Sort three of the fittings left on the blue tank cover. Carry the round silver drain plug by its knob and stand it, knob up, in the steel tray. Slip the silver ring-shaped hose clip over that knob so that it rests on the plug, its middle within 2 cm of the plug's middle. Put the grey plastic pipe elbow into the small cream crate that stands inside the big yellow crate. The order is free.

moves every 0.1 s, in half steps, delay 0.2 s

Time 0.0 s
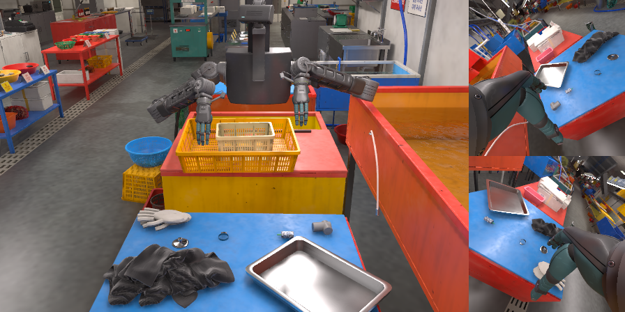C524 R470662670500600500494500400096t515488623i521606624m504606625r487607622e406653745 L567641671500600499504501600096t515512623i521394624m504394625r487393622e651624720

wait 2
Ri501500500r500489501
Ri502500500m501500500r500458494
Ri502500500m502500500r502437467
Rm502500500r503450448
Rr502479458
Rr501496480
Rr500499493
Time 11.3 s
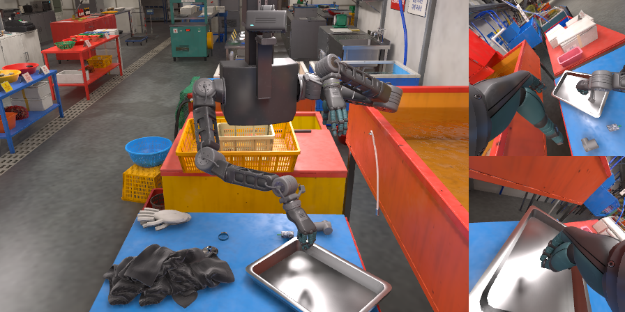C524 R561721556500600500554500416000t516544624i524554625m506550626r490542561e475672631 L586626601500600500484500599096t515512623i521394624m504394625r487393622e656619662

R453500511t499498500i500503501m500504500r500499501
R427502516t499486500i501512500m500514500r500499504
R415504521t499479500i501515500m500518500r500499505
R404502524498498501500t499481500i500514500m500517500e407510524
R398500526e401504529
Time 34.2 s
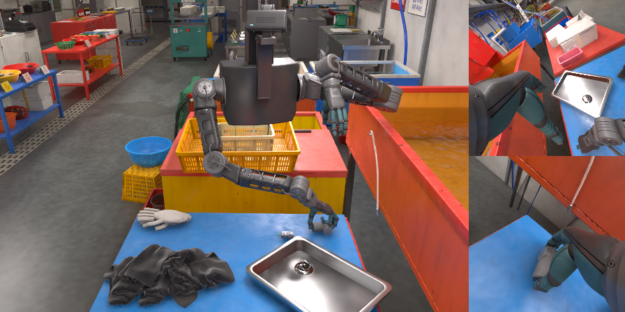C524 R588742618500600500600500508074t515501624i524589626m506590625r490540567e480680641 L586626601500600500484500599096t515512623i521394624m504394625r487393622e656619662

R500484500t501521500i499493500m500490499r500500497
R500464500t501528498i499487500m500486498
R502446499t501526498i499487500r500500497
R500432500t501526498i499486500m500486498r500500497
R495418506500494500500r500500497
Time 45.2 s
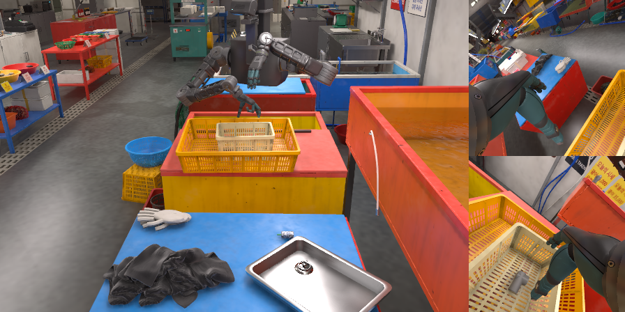C524 R519690830500600500600500501096t515488623i524606624m507606625r490540566e424670873 L525626767500600500542500591096t515512623i521394624m504394625r487393622e617619778

hold
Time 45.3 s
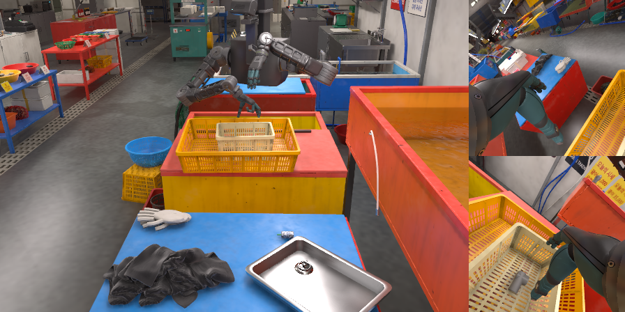C524 R519690830500600500600500501096t515488623i524606624m507606625r490540566e424670873 L525626767500600500542500591096t515512623i521394624m504394625r487393622e617619778

hold
hold
hold
hold
hold
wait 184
done
